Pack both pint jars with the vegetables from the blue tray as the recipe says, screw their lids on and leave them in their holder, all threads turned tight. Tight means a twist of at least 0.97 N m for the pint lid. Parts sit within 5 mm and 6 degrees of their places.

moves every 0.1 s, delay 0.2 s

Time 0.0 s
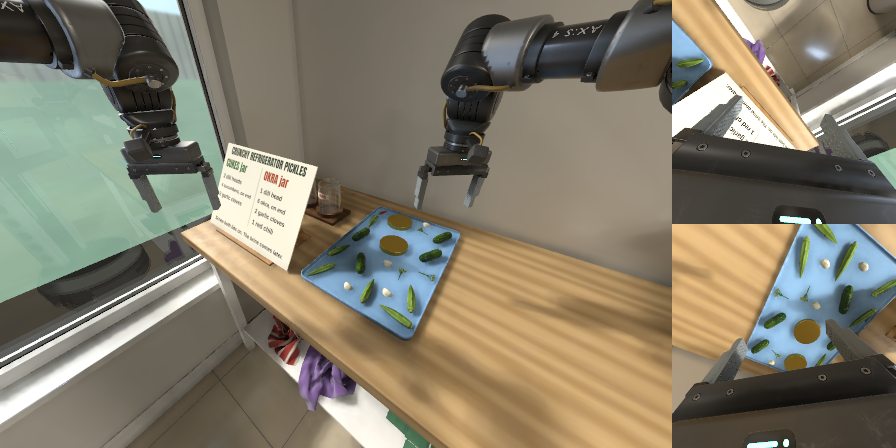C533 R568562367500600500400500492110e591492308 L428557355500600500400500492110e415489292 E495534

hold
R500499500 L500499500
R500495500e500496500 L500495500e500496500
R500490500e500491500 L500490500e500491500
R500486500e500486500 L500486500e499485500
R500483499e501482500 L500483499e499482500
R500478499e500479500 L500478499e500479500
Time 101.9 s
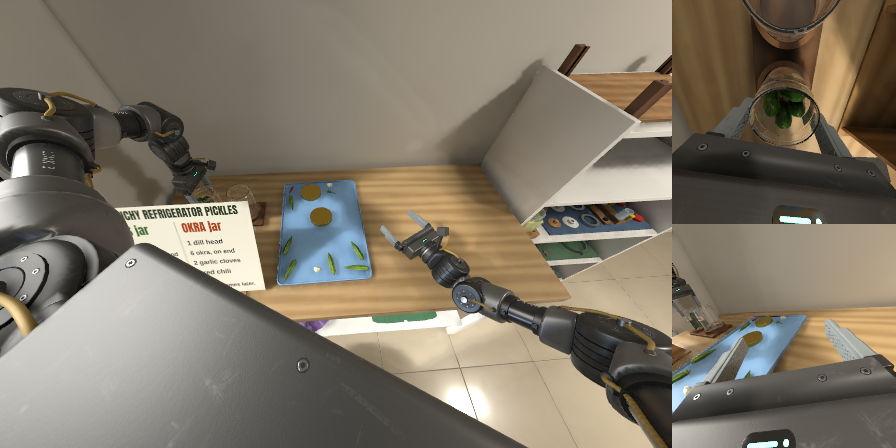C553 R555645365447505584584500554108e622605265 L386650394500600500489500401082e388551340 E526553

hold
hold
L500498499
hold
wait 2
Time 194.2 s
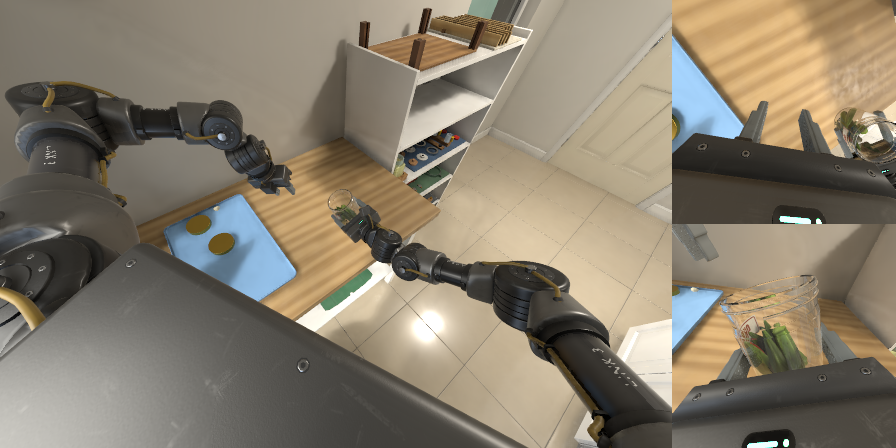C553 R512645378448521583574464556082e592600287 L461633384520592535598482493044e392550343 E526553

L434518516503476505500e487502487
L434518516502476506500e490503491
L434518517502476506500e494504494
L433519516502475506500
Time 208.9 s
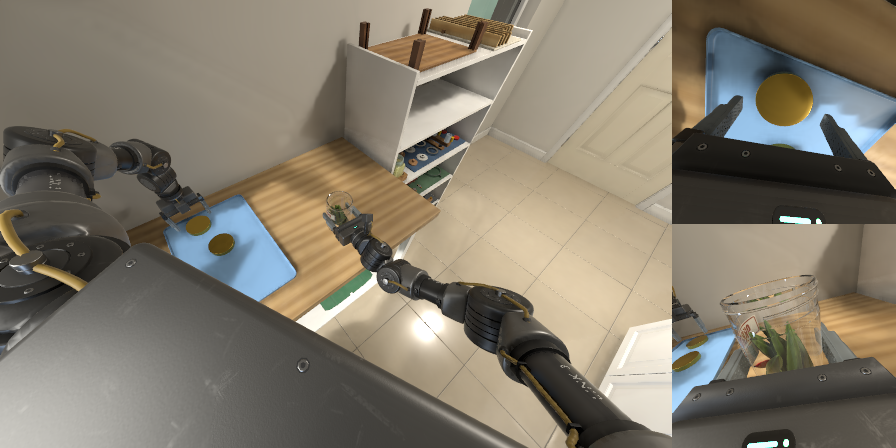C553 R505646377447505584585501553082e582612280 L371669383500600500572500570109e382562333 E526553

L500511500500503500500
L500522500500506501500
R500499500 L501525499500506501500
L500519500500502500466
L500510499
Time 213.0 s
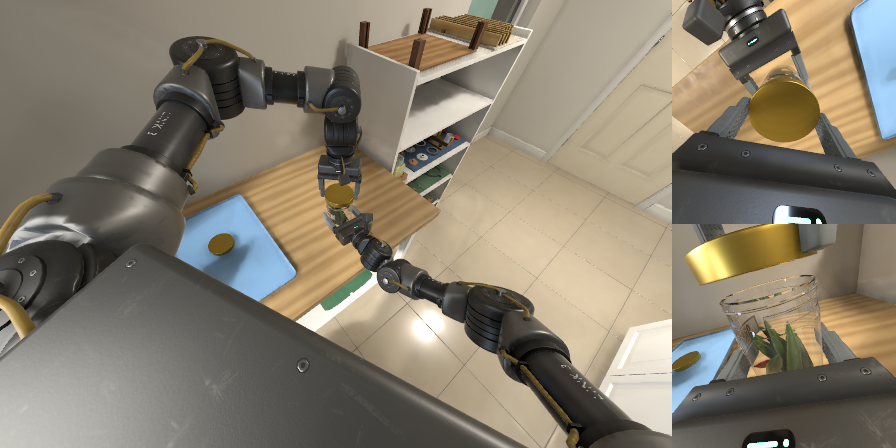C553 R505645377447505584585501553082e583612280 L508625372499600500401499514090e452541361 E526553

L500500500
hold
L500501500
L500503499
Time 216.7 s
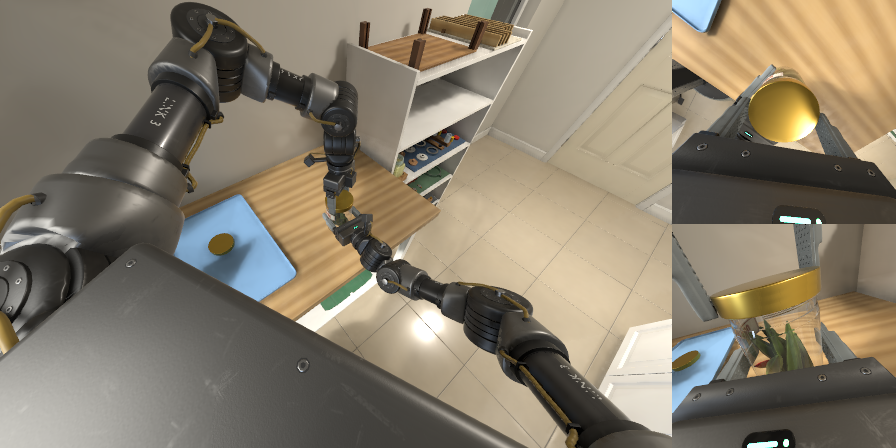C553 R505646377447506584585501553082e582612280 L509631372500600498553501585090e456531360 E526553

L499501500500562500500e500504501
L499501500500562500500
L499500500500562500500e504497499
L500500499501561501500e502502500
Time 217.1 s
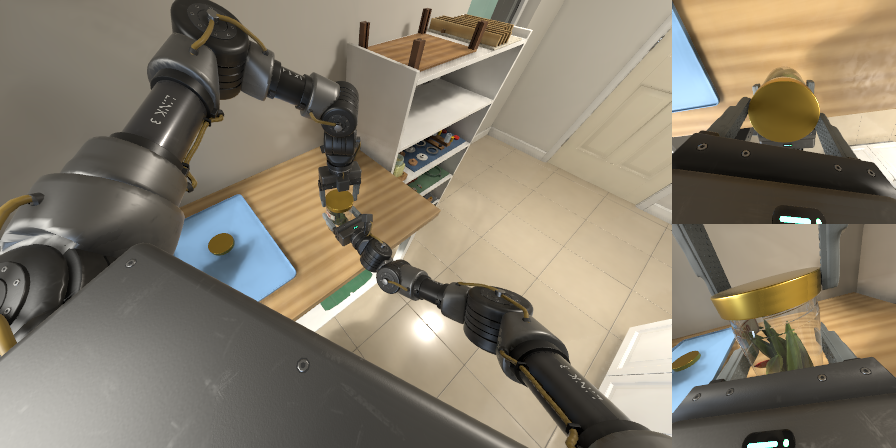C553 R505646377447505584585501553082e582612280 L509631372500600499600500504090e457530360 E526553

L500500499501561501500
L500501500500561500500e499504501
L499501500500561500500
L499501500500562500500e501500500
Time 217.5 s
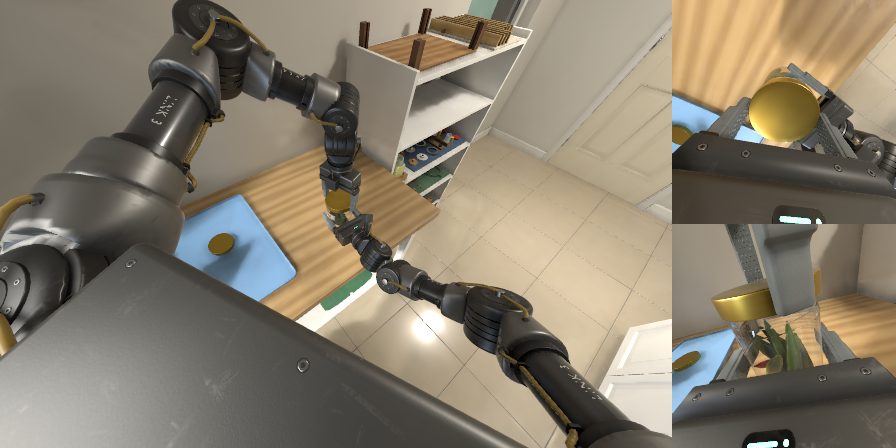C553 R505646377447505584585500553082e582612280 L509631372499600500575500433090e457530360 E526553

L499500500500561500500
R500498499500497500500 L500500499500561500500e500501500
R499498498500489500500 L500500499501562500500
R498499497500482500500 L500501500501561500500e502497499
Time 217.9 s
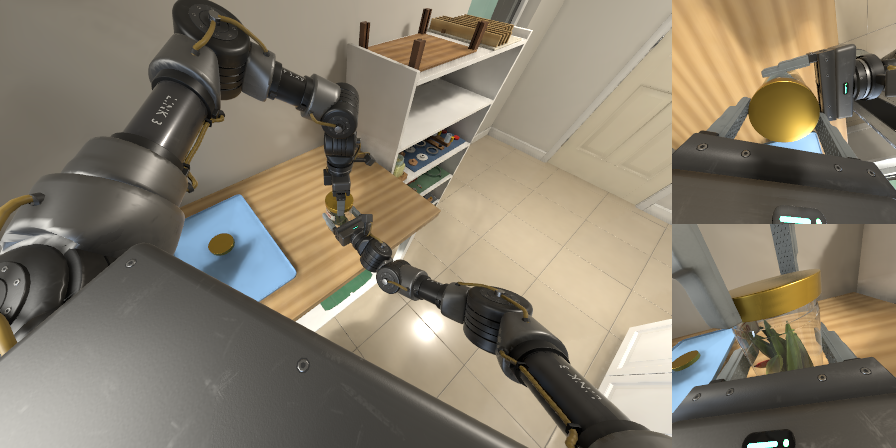C553 R505646377447505584585500553082e582612280 L508632372500600499497499400090e457530360 E526553

R497499498500480500500 L500500500500561500500e501500500
R498499497500481500500 L500501500500557501500
R498499497499482500500 L500500500500548500500
R498498496499484500500 L499500499500534500500
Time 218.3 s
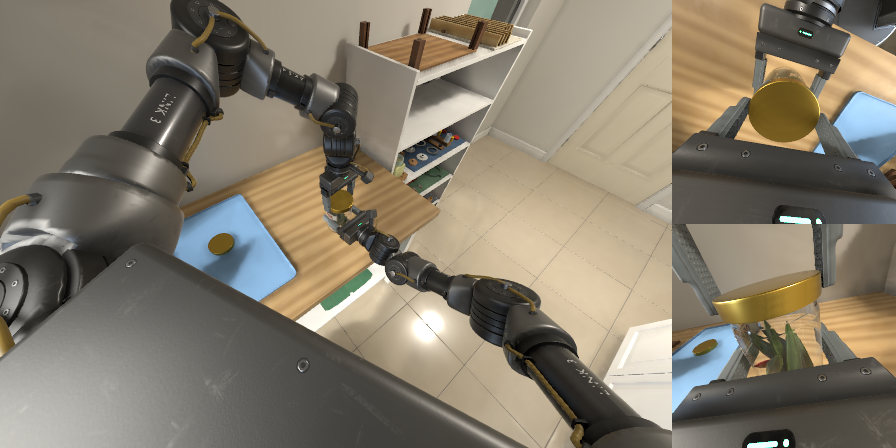C553 R504646376428505569569500572082e584607284 L508632372500600500415500447090e457529360 E526553

R498499496499485500500 L499500498500519501500
R499499496500487501500 L500500499500508501500
hold
hold
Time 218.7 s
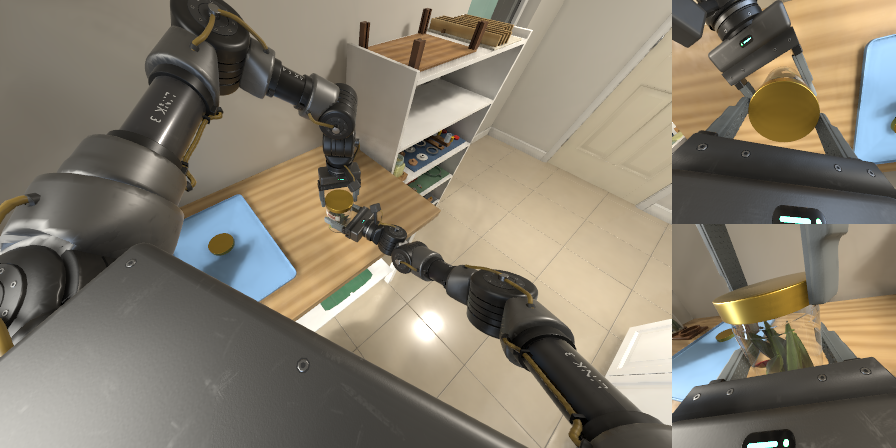C553 R503646376418506557557500582082e582605286 L508632372501600500402501480091e458528359 E526553

hold
L500499498500509500500
L500499498500513500500
L499499498500512500500
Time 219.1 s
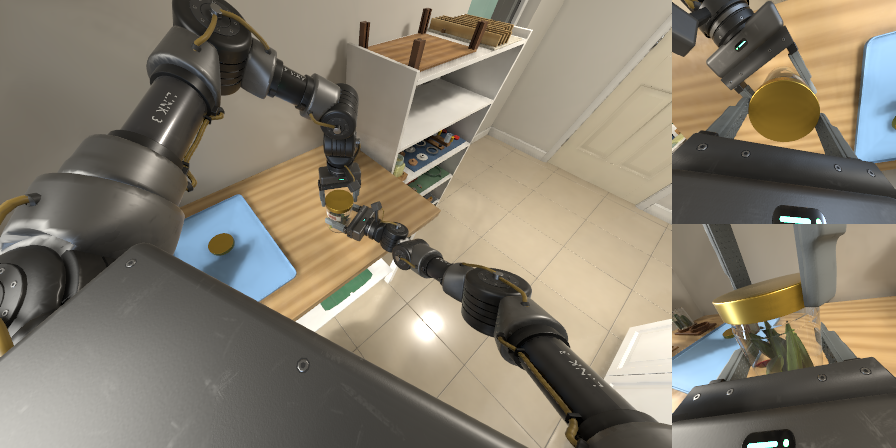C553 R503646375415505553553500585082e580605286 L508632372500600500402500481090e458528359 E526553

R500498498
hold
hold
L500500500500504500500
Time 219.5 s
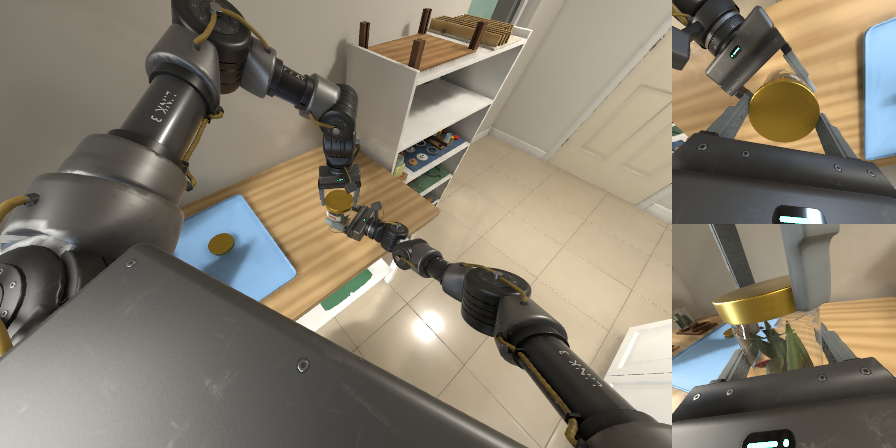C553 R503646375415505552552500585082e580605287 L508632372501600500400501492090e458528359 E526553

R500498498500497500500 L500500500500506500500
R500498498500494500500
R499498498500491500500
hold
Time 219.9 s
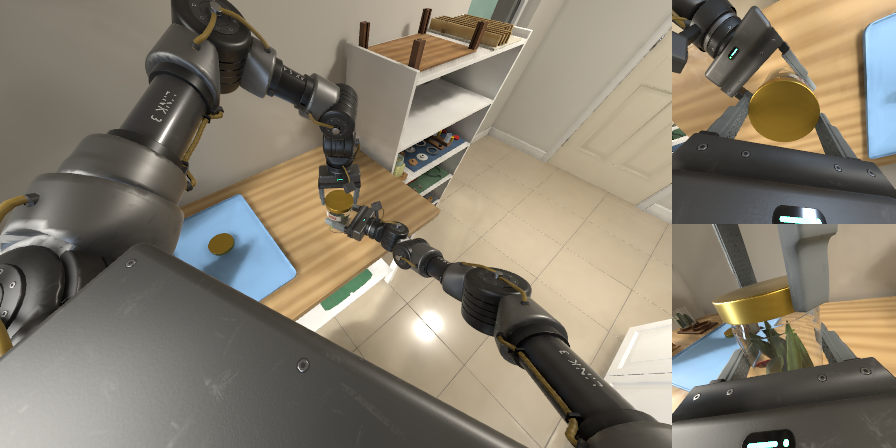C553 R503646375414506551551500586082e580605287 L508632372501600500400501495090e458528359 E526553

R499498498499495501500 L499500498499504501500
hold
hold
hold
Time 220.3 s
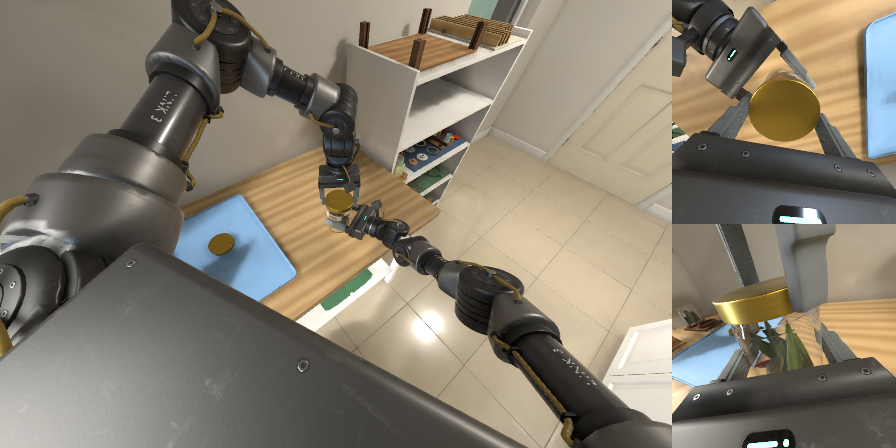C553 R503646375412505547547500588082e577605287 L508632373500600500400500494089e458528359 E526553

L500500497 B500500503
B500500513
B500500526
R498498498 B500500540
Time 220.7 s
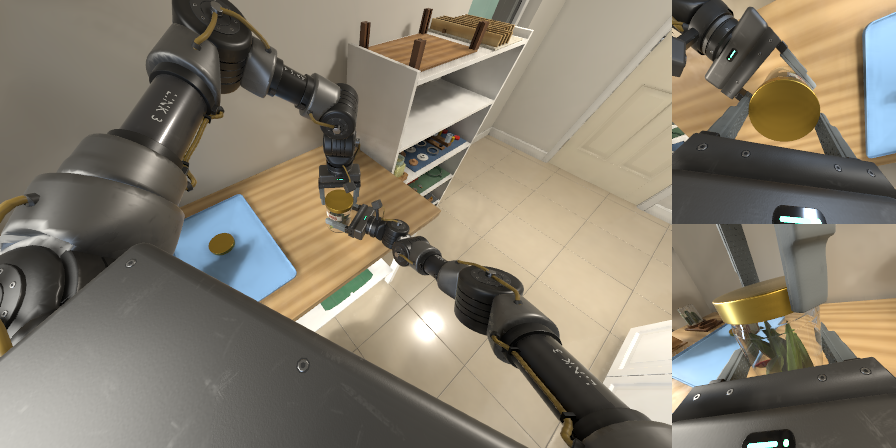C553 R503646375412505547547500588082e576605287 L508632373500600500400500494089e459528359 E526553

L496500498 B500500551
R497498498 B500500560
R498498497 B500500567
R499498497 L498499497 B499500571
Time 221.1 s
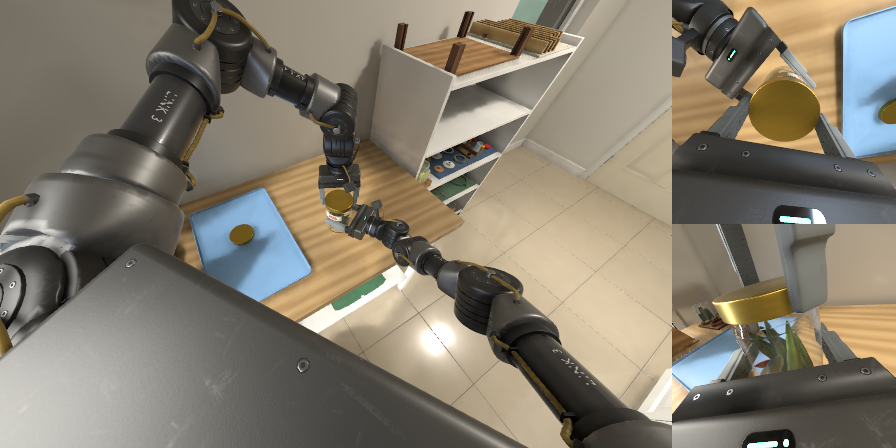C553 R503646375412505547547500588082e577605285 L508632373500600500400500494089e461528360 E526553

B499500573
L499499496500504500500 B500500572
B500500568
R500498498499496500500 B500500561
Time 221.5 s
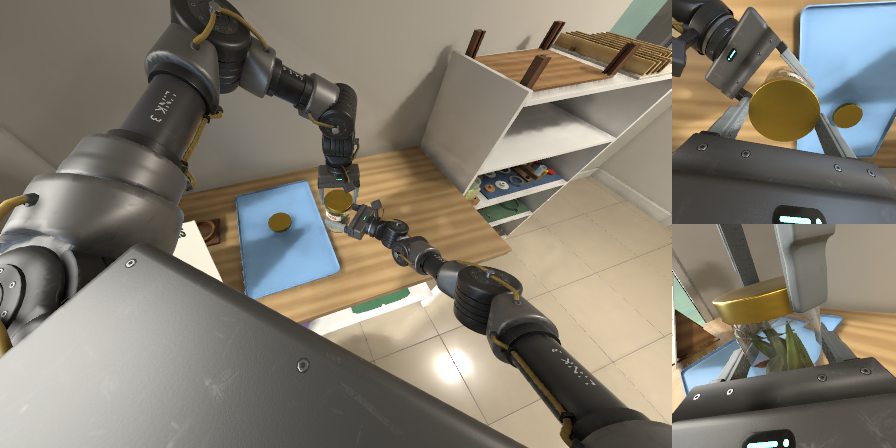C553 R503646375412505547547500588082e578605285 L508632373500600500400500494089e462528360 E526553

B500500552
R502498497 L502499497 B500500542
R502498497 B499500528
B500500515
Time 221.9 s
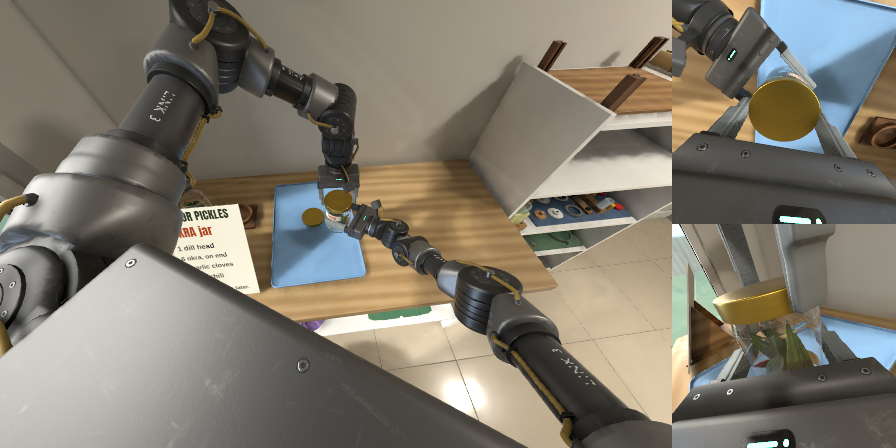C553 R503646375412505547547499588082e577605287 L508632373501600501400501494089e458528359 E526553

R503498498 L503499497
hold
hold
hold
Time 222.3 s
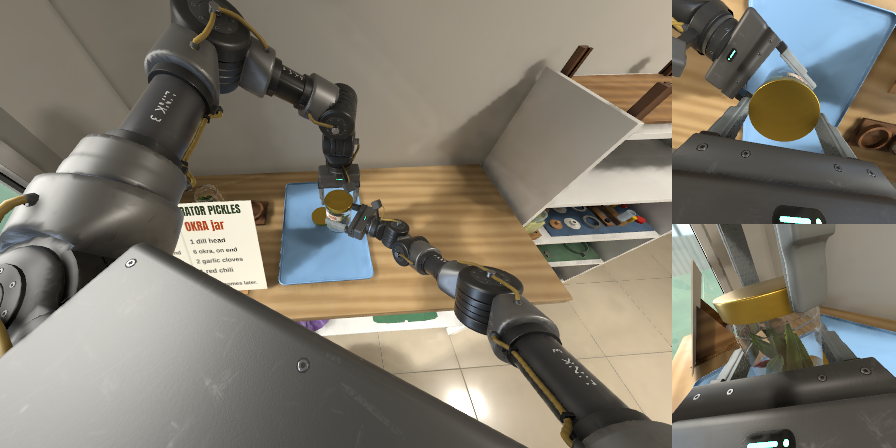C553 R503646375412505547547499588082e576605287 L508632373501600501400501494089e458528359 E526553

hold
hold
hold
hold
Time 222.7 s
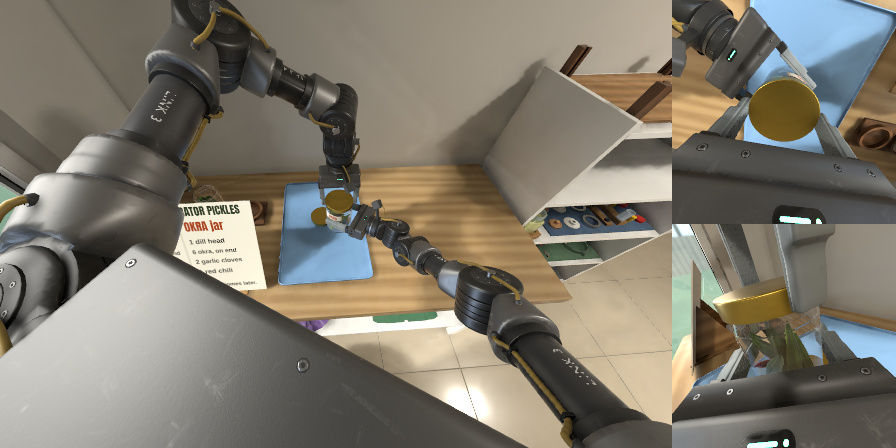C553 R503646375412505547547499588082e577605287 L508632373501600501400501494089e458528359 E526553

R501499500500500500500 L501500499500500500500
R500499499 L500499499
hold
hold
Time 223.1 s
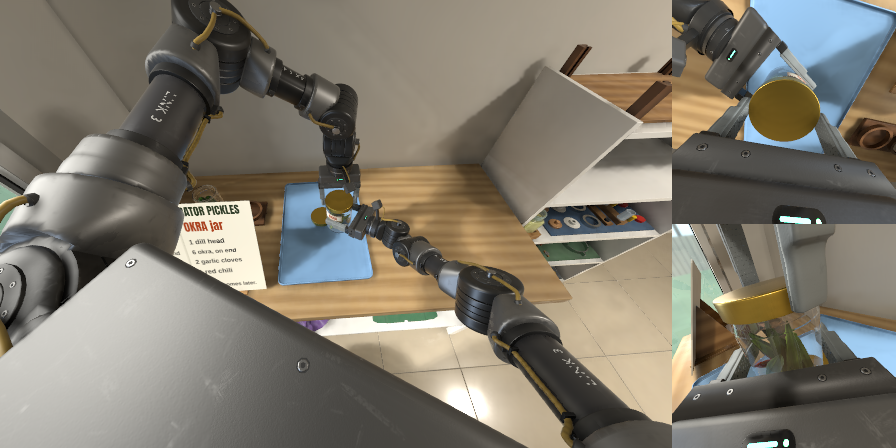C553 R503646375412505547547499588082e576605287 L508632373501600501400501494089e458528359 E526553

L500500500
R500499500500500500527
R500500500
hold
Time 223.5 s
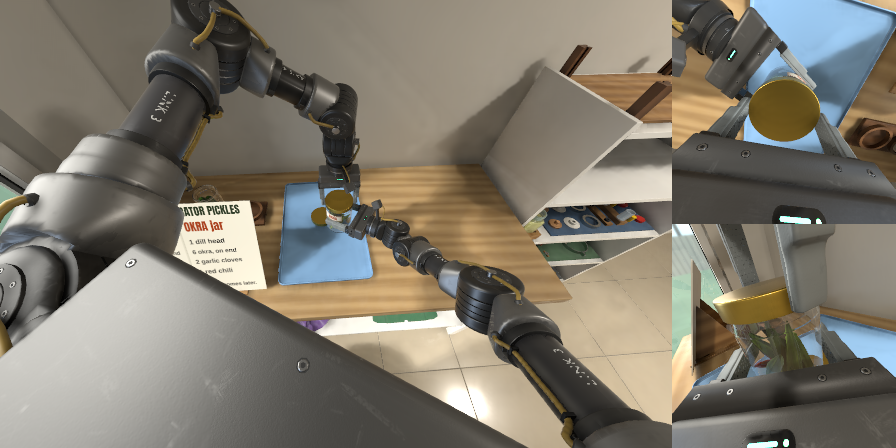C553 R503646375412505547547499588082e577605287 L508632373501600501400501494089e458528359 E526553

R500500499
hold
hold
hold
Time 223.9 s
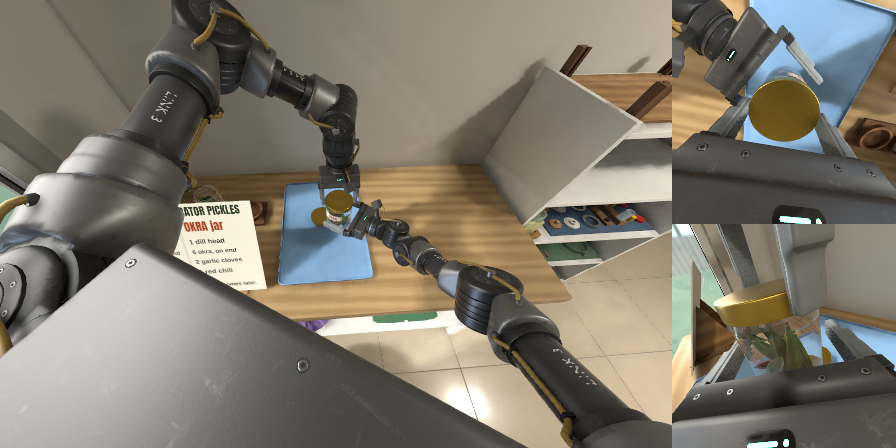C553 R503646375412505547547499588109e577605287 L508632373501600501400501494089e458528359 E526553

hold
L487498506500495500500
L473498514499489501500
L463499519499485501500
L460498521500483500500
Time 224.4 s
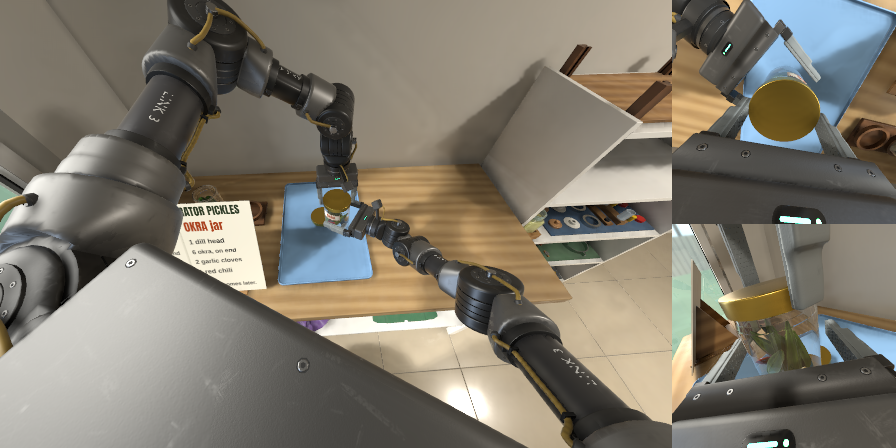C553 R503646375412505547547499588109e576605288 L503632376500600500401500486089e453528360 E526553

L458498525500481500500
L458497529500479500500
L456498534500477500500
L454498538501474500500
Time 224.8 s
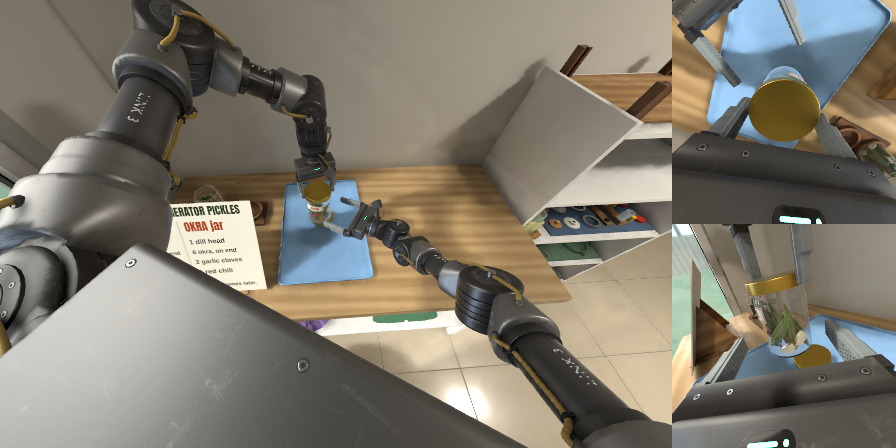C553 R503646375412505547547499588109e577605287 L487632386500600499408500461089e441530360 E526553

L450498538501473501500e474512498
L446497534500472501500
L443498524500472500500
L440498514501473500500
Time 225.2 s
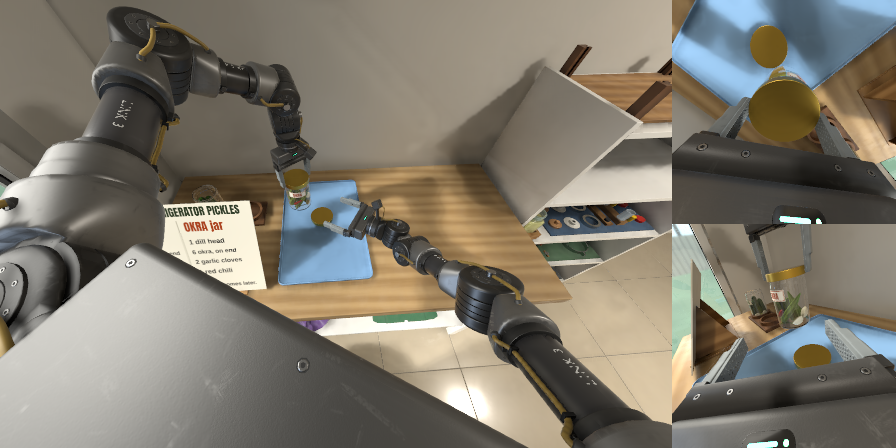C553 R503646375412505547547499588109e577605287 L466631401500600499430500429089e430534359 E526553

L437498502501474500500e456509488
L437497493500476500500e452511484
L437498486500477500500e450507479
L440500484500479500500
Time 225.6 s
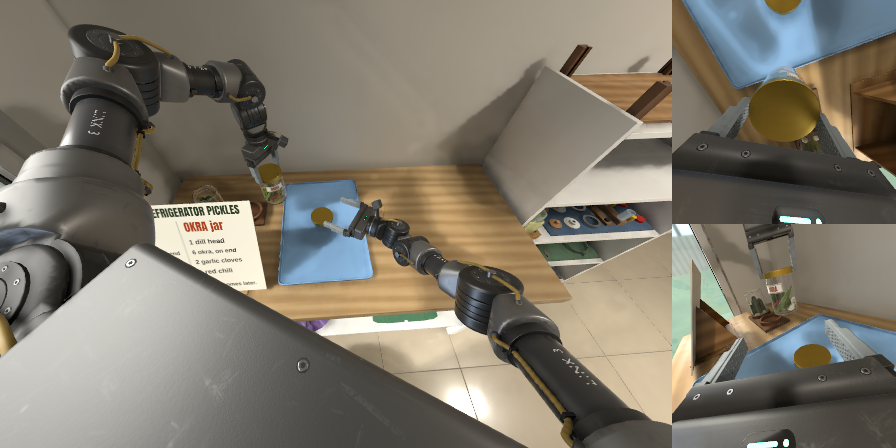C553 R503646375412505547547499588109e576605287 L441631404500600500460500408089e413538354 E526553

L453507485500483500500
L467515489500488501500
L483521494500493501500
L495521498
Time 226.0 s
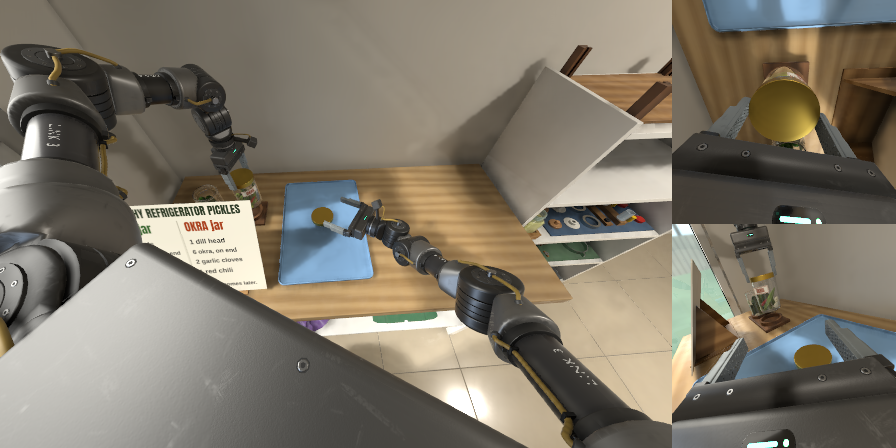C553 R503646375412505547547499588109e577605287 L422633399500600500483500401089e400540348 E526553

L500514499
hold
hold
hold
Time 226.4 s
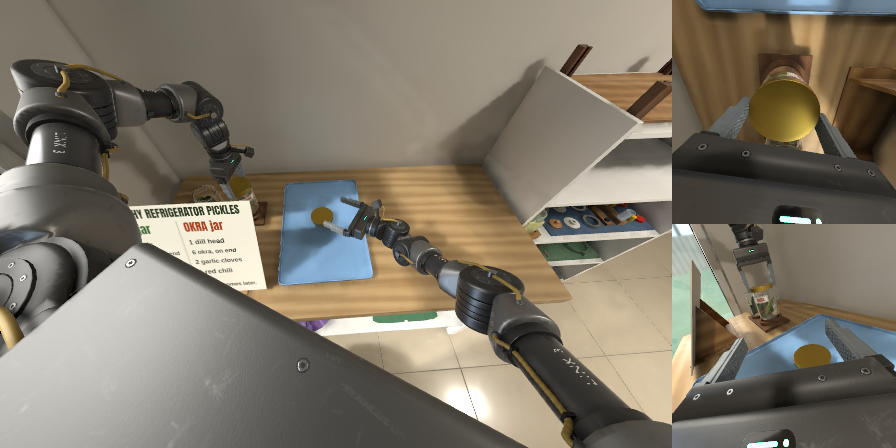C553 R503646375412505547547499588109e577605287 L419641398500600500487500401089e398544346 E526553

hold
hold
L501499500
L501500500
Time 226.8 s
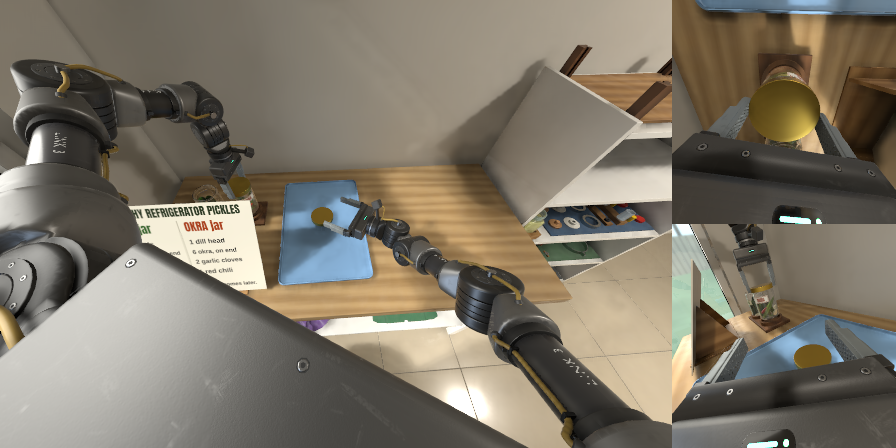C553 R503646375412505547547499588109e577605287 L419641398500600500487500401089e398544347 E526553

L501502500500500499500
L501503500
L501504500
L500504499
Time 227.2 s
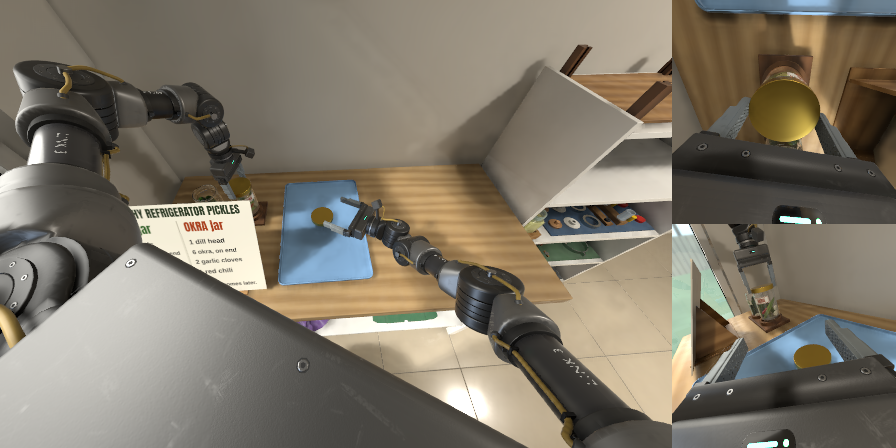C553 R503646375412505547547499588109e577605287 L419642398501600500487500401089e398545347 E526553

L500503499
L500503499
L501502500
L501503500
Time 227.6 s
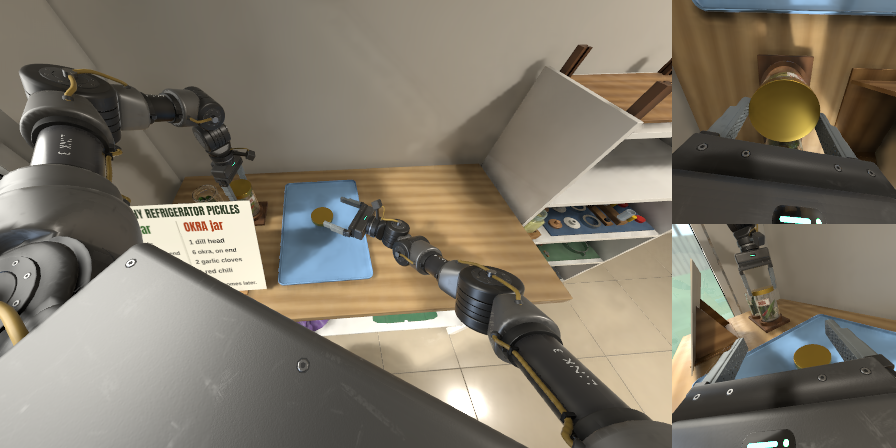C553 R503646375412505547547499588109e577605287 L419644398501600500487500401089e399546347 E526553

L501505500
L501508500
L500509500
L500500501
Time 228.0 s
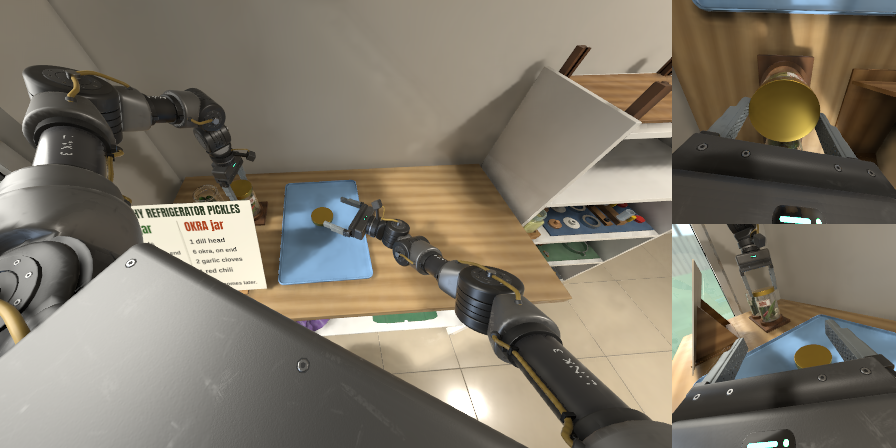C553 R503646375412505547547499588109e577605288 L419644399501600500487501401089e399546348 E526553

hold
L501500501
hold
hold
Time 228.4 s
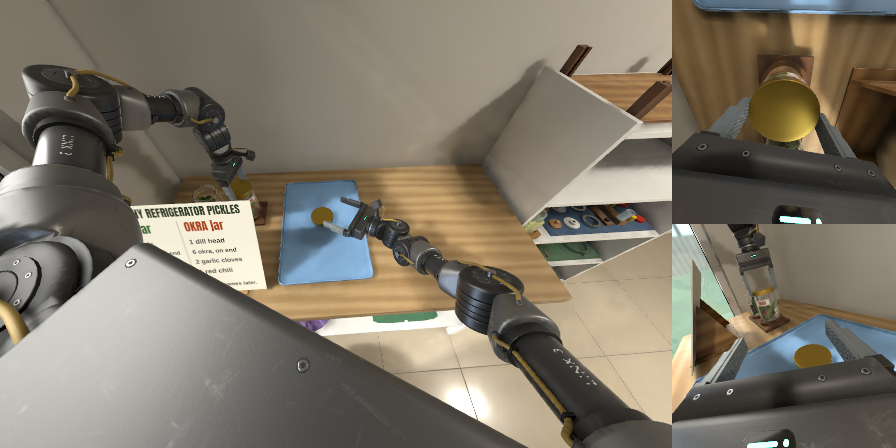C553 R503646375412505547547499588109e577605287 L419644398501600500487500401089e399546347 E526553

hold
L501501500
hold
hold
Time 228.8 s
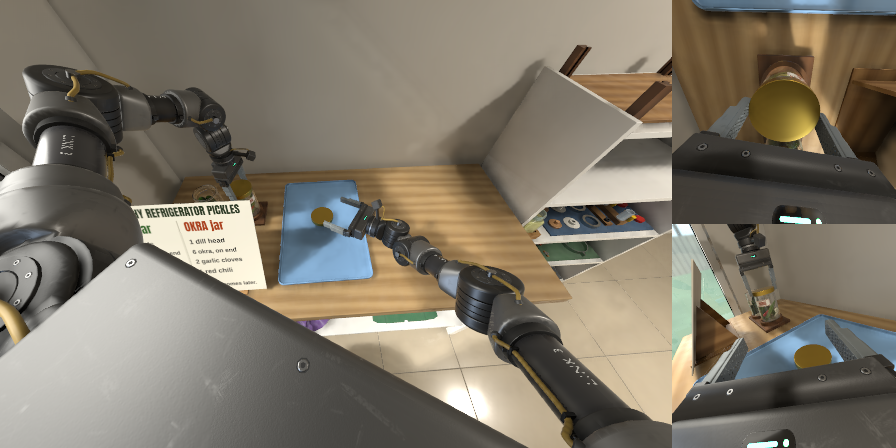C553 R503646375412505547547499588109e577605288 L419644398500600500487500401089e399546348 E526553

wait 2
L501498500
L501495500
L500494499
L499495498
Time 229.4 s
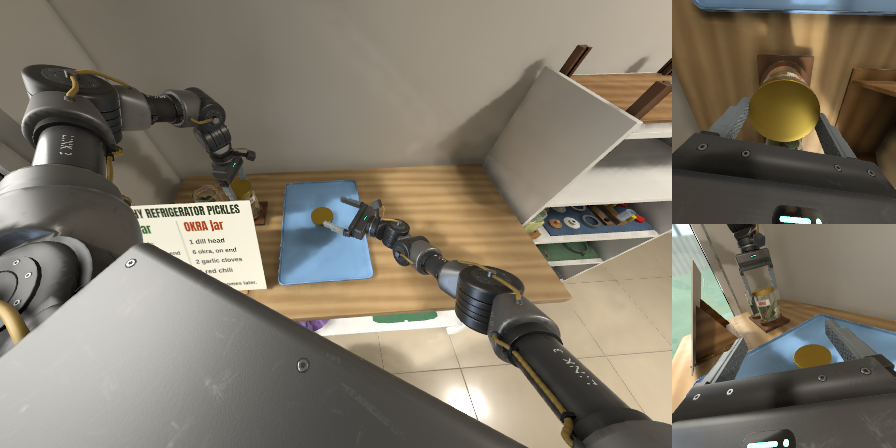C553 R503646375412505547547499588109e577605287 L419644398500600500487500401089e399546347 E526553

hold
hold
L500498499
hold
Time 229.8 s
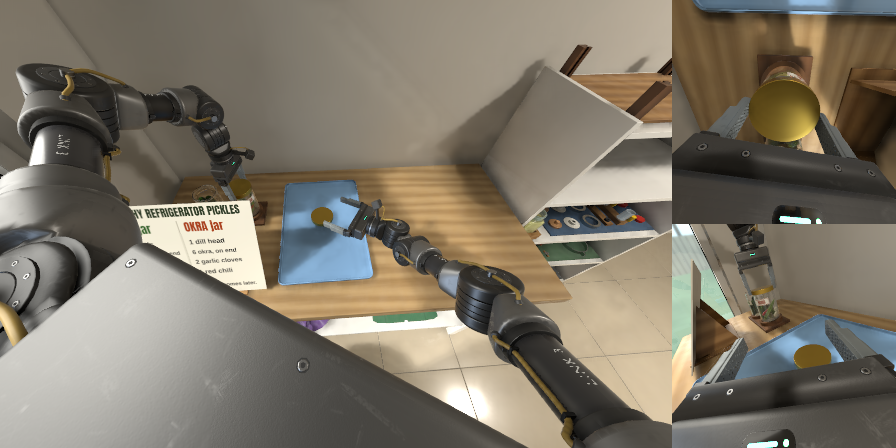C553 R503646375412505547547499588109e577605287 L419643398501600500487500401089e398545347 E526553

hold
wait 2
L500498498
hold
hold
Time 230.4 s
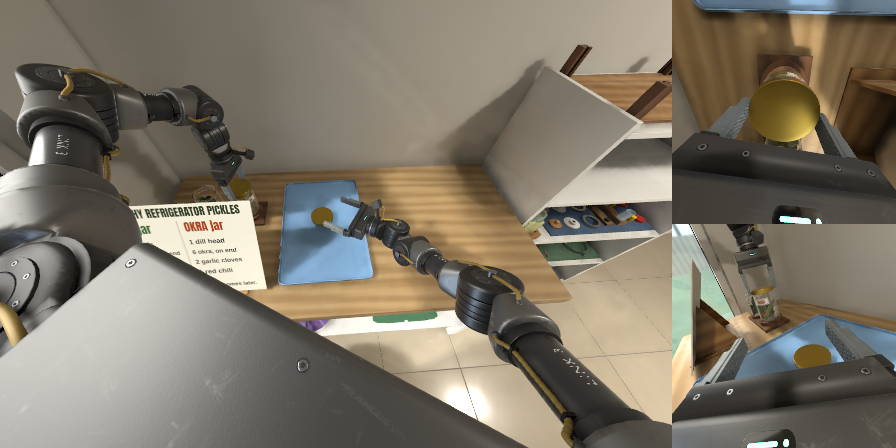C553 R503646375412505547547499588109e577605287 L419643398501600500487500401089e398545347 E526553

hold
L500499500
L500500500500500501500
hold
L501499500
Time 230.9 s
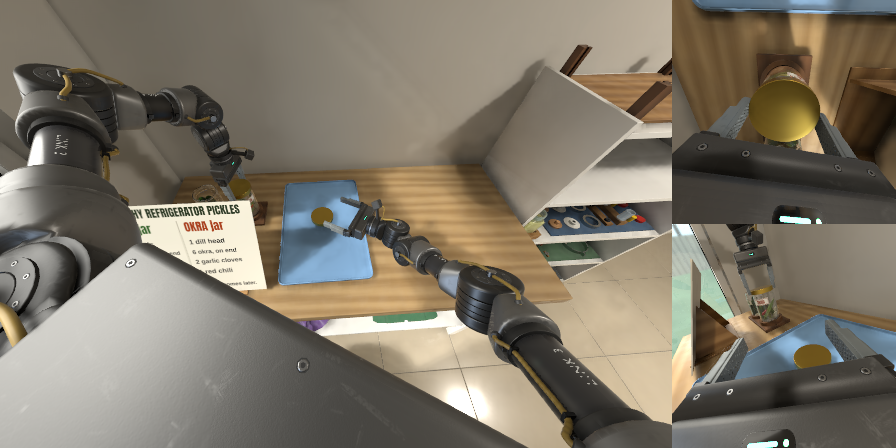C553 R503646375412505547547499588109e577605287 L418643397501600500487500401089e398545347 E526553

L501499500
L500501499
L500502499
L500503499
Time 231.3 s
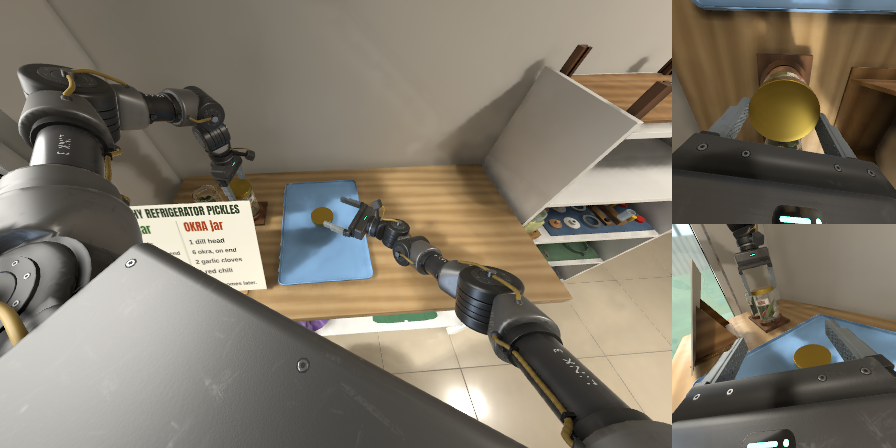C553 R503646375412505547547499588109e577605287 L419644398500600500487500401089e398545347 E526553

L501503500
L501504500
L500504499
L500503499
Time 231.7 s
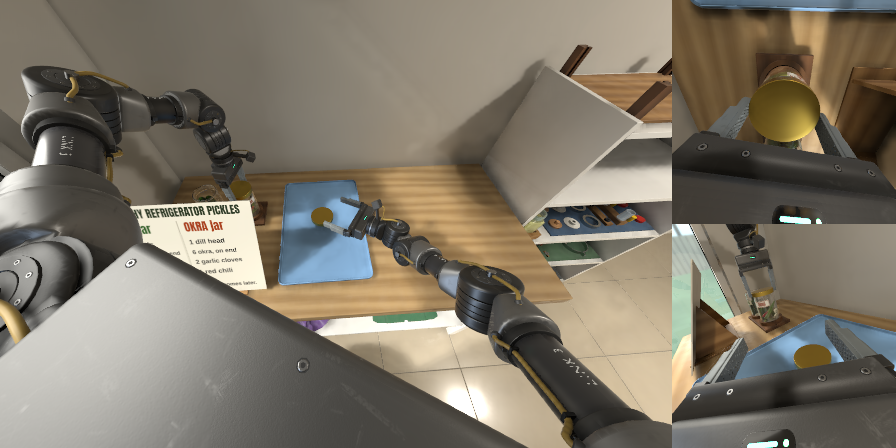C553 R503646375412505547547499588109e577605287 L418645397500600500487500401089e399546347 E526553

hold
hold
hold
R500499501500510500500 L500500499500500500520
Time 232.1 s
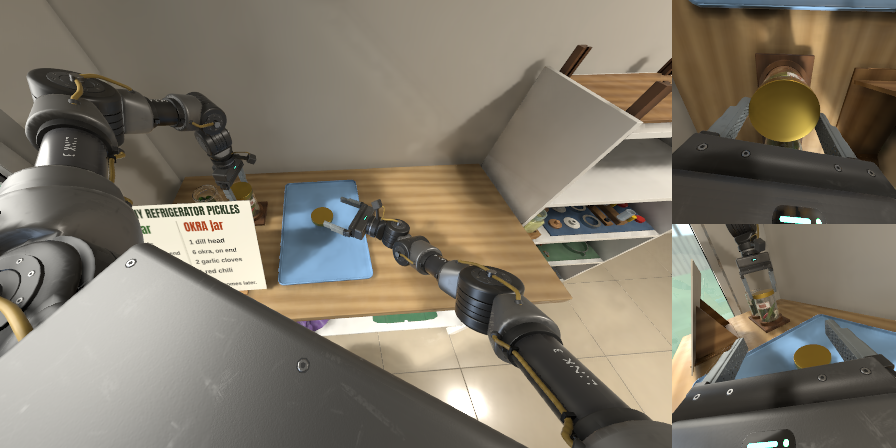C553 R503646375412505547547499588109e577605287 L418647398500600500487500401089e399547348 E526553

R501497502500520500500 L500501499
R504496502500528500500
R505496504500531501500
R505497503499526501500
